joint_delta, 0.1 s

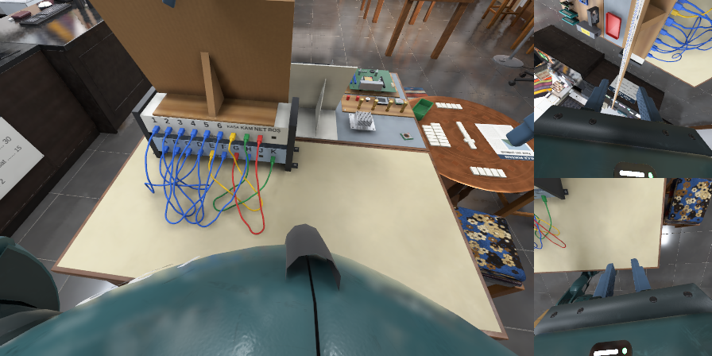R joints 110 72 -82 120 -76 103 -139, 376 -301 412, 16 3 -99, 17 -99 0, 29. L joints 131 16 -128 65 -83 91 131, 606 252 498, 31 53 -78, -93 0 -37, 50. Torso joints 491. Base. Head 8 52. Camera 104 11 612, 61 9 -79, 14 -99 0

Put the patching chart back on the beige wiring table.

R500499500499500500500500 L485498498496494487501494 B500500500
